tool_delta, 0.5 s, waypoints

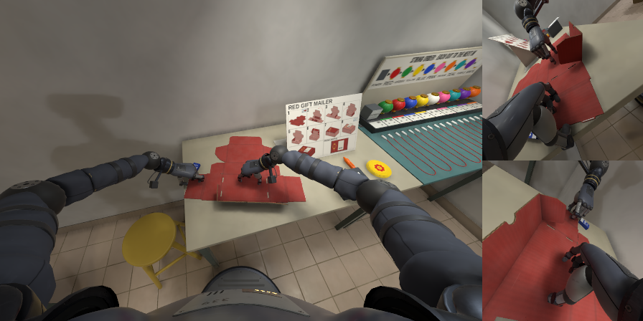R 38 646 417, -1 100 1, -99 -1 16, 51, tips 15 0 124, 16 87 125, 6 44 73, -10 41 64, -21 40 58. L -225 662 413, 13 99 3, -98 13 -14, 32, tips 16 -14 108, 16 -78 108, 6 -43 74, -10 -40 66, -22 -39 60. Base. Head 0 50. Camera 1443, 0 76 65, 100 0 0

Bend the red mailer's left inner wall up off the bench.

R500494522501501500499t500503501i499504500m500500500r500500500l500500500 L499490481521501500485t500494498i500499500m500500500r500500499l500500500 B500500500 E500500
